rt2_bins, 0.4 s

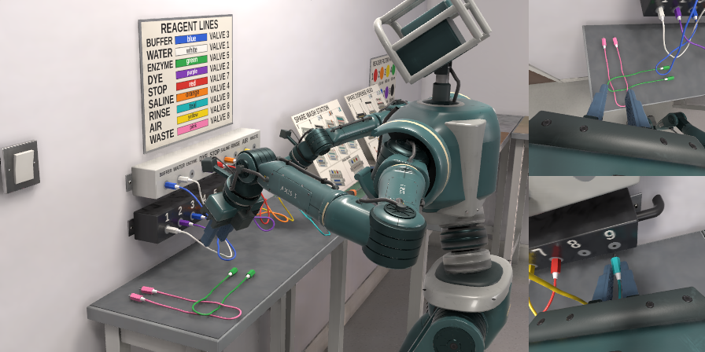R 553 -222 966, 73 0 -68, -1 -100 -1, 14. L 369 397 1039, 55 -20 -81, -33 -94 1, 30. Base. Camera -285 1499 1516, 43 -86 -26, -90 -45 1

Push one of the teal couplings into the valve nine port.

0 141 126 130 128 128 128 255 128 128 128 128 128 128 186 128 128 128
